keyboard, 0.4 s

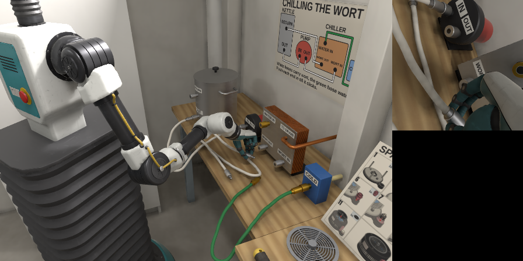R 170 664 916, 29 94 -16, 60 -5 80, 14, tips 15 33 124, 24 61 125, 7 62 125, -10 43 56, -22 42 51. Base. Camera 726, -3 51 86, 100 5 0

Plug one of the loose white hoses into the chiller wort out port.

> d1 r1 w3 k1 q12 x13
